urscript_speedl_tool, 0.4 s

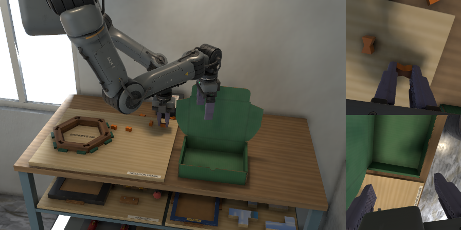R 138 736 1235, 0 100 0, 21 0 -98, 94. L -12 951 1469, 0 100 2, 99 0 -14, 23. Base. Camera 1007, 2 53 85, 100 -3 0

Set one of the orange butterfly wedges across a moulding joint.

speedl(in_tool([0.000, 0.000, 0.000, 0.00, 0.00, 0.00]), a=5) # right
rq_move(0) # right
speedl(in_tool([-0.092, -0.123, -0.073, 0.05, 0.12, -0.24]), a=5) # left
rq_move(255) # left
set_base([0.000, 0.000, 0.000])
